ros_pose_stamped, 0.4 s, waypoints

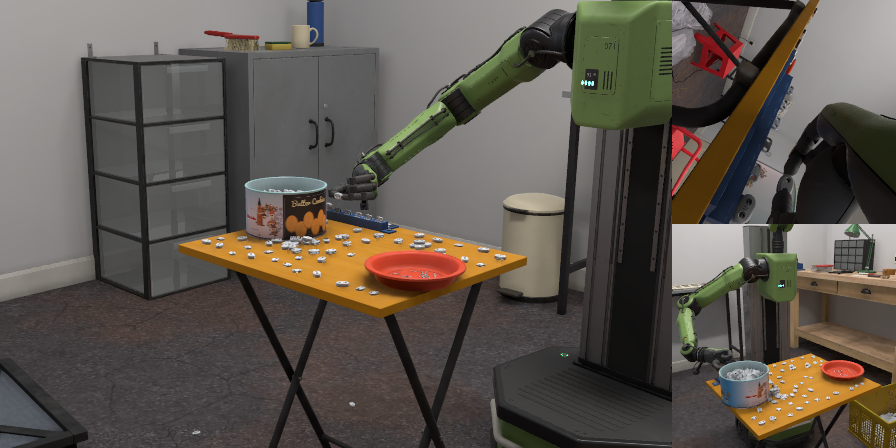R 455 -407 54, 100 1 -6, -1 100 7, 9, tips 17 30 107, 18 63 108, 7 45 63, -10 43 56. Base. Camera 1578 1028 444, -60 -76 -24, -79 61 1
pose: {position: {x: 0.4548, y: -0.4066, z: 0.0541}, orientation: {x: 0.021, y: 0.729, z: 0.026, w: 0.684}}
gripper: {position: 0.0086}
thumb: {thumb_x: 0.0169, thumb_y: 0.0303, thumb_z: 0.1067}
index: {index_x: 0.0178, index_y: 0.0626, index_z: 0.1077}
middle: {middle_x: 0.0067, middle_y: 0.0453, middle_z: 0.0628}
ring: {ring_x: -0.0100, ring_y: 0.0430, ring_z: 0.0559}
base: {forward: 0.0000, left: 0.0000, turn_left: 0.000}

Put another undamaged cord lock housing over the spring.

pose: {position: {x: 0.4548, y: -0.4066, z: 0.0481}, orientation: {x: 0.029, y: 0.729, z: 0.019, w: 0.684}}
gripper: {position: 0.0000}
thumb: {thumb_x: 0.0168, thumb_y: 0.0343, thumb_z: 0.1047}
index: {index_x: 0.0184, index_y: 0.0567, index_z: 0.1049}
middle: {middle_x: 0.0067, middle_y: 0.0445, middle_z: 0.0638}
ring: {ring_x: -0.0100, ring_y: 0.0424, ring_z: 0.0567}
